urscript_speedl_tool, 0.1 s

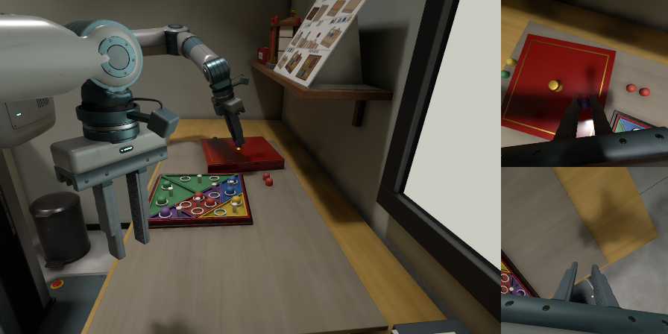R -169 278 343, 0 100 0, -55 0 -84, 31. L -31 327 990, 28 94 21, 59 0 -81, 24. Base. Camera 1247, 2 40 92, 100 -4 0

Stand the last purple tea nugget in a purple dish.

speedl(in_tool([0.000, 0.000, 0.000, 0.00, 0.00, 0.00]), a=5) # right
rq_move(194) # right
speedl(in_tool([-0.206, 0.157, -0.080, 0.18, 0.00, -0.43]), a=5) # left
rq_move(212) # left
set_base([0.000, 0.000, 0.00])
